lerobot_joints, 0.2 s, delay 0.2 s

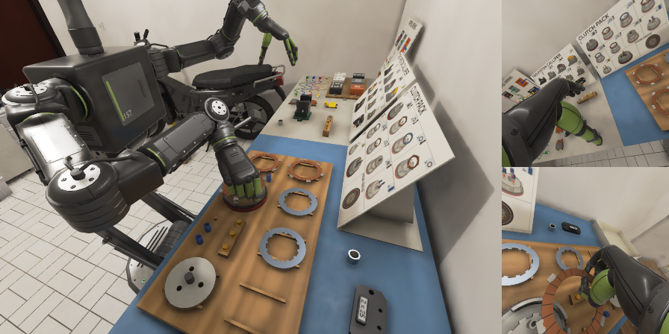R joints 77 34 -83 111 -143 115 -66, 507 -190 114, 14 -10 -99, 65 -74 16, 1, tips 17 35 105, 19 57 107, 6 45 63, -10 43 56, -22 41 51. L joints 91 58 -55 105 73 -98 40, 496 292 317, 0 0 -100, -100 0 0, 96, tips 15 12 123, 21 -106 124, 4 -106 125, -13 -107 122, -28 -104 102. Torso joints 375. Base. Camera 624 -566 505, -23 77 -60, 97 24 -7
{"right_j1.pos": 77.2, "right_j2.pos": 34.5, "right_j3.pos": -83.0, "right_j4.pos": 110.9, "right_j5.pos": -142.7, "right_j6.pos": 114.9, "right_j7.pos": -66.4, "right_grip.pos": 1, "right_thumb_x.pos": 17.4, "right_thumb_y.pos": 35.0, "right_thumb_z.pos": 105.3, "right_index_x.pos": 18.7, "right_index_y.pos": 56.8, "right_index_z.pos": 107.0, "right_middle_x.pos": 6.3, "right_middle_y.pos": 44.7, "right_middle_z.pos": 62.8, "right_ring_x.pos": -9.9, "right_ring_y.pos": 43.2, "right_ring_z.pos": 56.2, "right_little_x.pos": -21.7, "right_little_y.pos": 41.4, "right_little_z.pos": 51.2, "left_j1.pos": 90.5, "left_j2.pos": 58.2, "left_j3.pos": -54.9, "left_j4.pos": 105.4, "left_j5.pos": 73.0, "left_j6.pos": -97.5, "left_j7.pos": 40.3, "left_grip.pos": 100, "left_thumb_x.pos": 15.1, "left_thumb_y.pos": 12.0, "left_thumb_z.pos": 123.1, "left_index_x.pos": 21.1, "left_index_y.pos": -105.6, "left_index_z.pos": 124.2, "left_middle_x.pos": 4.0, "left_middle_y.pos": -106.2, "left_middle_z.pos": 125.3, "left_ring_x.pos": -12.5, "left_ring_y.pos": -106.9, "left_ring_z.pos": 121.5, "left_little_x.pos": -28.1, "left_little_y.pos": -104.4, "left_little_z.pos": 102.2, "t1.pos": 375.2, "forward.pos": 0.0, "left.pos": 0.0, "turn_left.pos": 0.0}

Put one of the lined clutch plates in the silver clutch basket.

{"right_j1.pos": 92.2, "right_j2.pos": 19.9, "right_j3.pos": -103.8, "right_j4.pos": 105.6, "right_j5.pos": -121.9, "right_j6.pos": 115.0, "right_j7.pos": -38.1, "right_grip.pos": 0, "right_thumb_x.pos": 20.1, "right_thumb_y.pos": 52.0, "right_thumb_z.pos": 95.3, "right_index_x.pos": 22.3, "right_index_y.pos": 40.0, "right_index_z.pos": 95.9, "right_middle_x.pos": 6.3, "right_middle_y.pos": 44.8, "right_middle_z.pos": 62.7, "right_ring_x.pos": -10.0, "right_ring_y.pos": 42.6, "right_ring_z.pos": 55.8, "right_little_x.pos": -21.1, "right_little_y.pos": 41.0, "right_little_z.pos": 51.1, "left_j1.pos": 90.6, "left_j2.pos": 58.8, "left_j3.pos": -56.1, "left_j4.pos": 106.0, "left_j5.pos": 73.1, "left_j6.pos": -96.4, "left_j7.pos": 40.7, "left_grip.pos": 100, "left_thumb_x.pos": 15.1, "left_thumb_y.pos": 12.0, "left_thumb_z.pos": 123.1, "left_index_x.pos": 21.1, "left_index_y.pos": -105.6, "left_index_z.pos": 124.2, "left_middle_x.pos": 4.0, "left_middle_y.pos": -106.2, "left_middle_z.pos": 125.3, "left_ring_x.pos": -12.5, "left_ring_y.pos": -106.9, "left_ring_z.pos": 121.5, "left_little_x.pos": -28.1, "left_little_y.pos": -104.4, "left_little_z.pos": 102.2, "t1.pos": 380.8, "forward.pos": 0.0, "left.pos": 0.0, "turn_left.pos": 0.0}
